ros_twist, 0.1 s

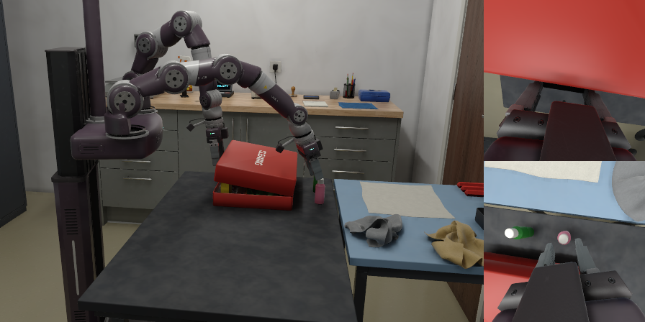R 679 -136 109, 36 4 -93, 8 -100 -1, 43. L 355 37 117, 13 -3 -99, -23 -97 0, 80. Base. Camera 265 -1611 586, 10 96 -28, 99 -10 1

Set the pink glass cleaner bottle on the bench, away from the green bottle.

right_twist: {linear: {x: 0.035, y: 0.003, z: -0.055}, angular: {x: 0.00, y: 0.00, z: 0.00}}
right_gripper: {position: 0.043}
left_twist: {linear: {x: 0.000, y: 0.000, z: 0.000}, angular: {x: 0.00, y: 0.00, z: 0.00}}
left_gripper: {position: 0.074}
cmd_vel: {linear: {x: 0.000, y: 0.000}, angular: {z: 0.00}}
